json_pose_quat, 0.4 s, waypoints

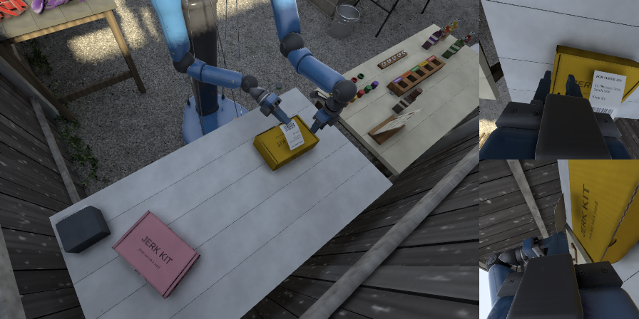R 578 38 149, 93 27 -23, -24 -1 -97, 0. L 662 147 132, -2 0 -100, 1 -100 0, 32. Base. Camera 904 -468 893, -33 29 -90, 53 85 8
{"right": {"position": [0.578, 0.038, 0.149], "rotation": [0.506, -0.612, 0.491, -0.357], "gripper": 0.000}, "left": {"position": [0.662, 0.147, 0.132], "rotation": [0.002, 1.000, 0.004, -0.009], "gripper": 0.032}, "base": [0.000, 0.000, 0.000]}

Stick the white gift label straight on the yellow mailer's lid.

{"right": {"position": [0.578, 0.036, 0.148], "rotation": [0.507, -0.612, 0.491, -0.356]}, "left": {"position": [0.662, 0.145, 0.133], "rotation": [0.000, 1.000, 0.004, -0.009]}, "base": [0.000, -0.001, 0.000]}
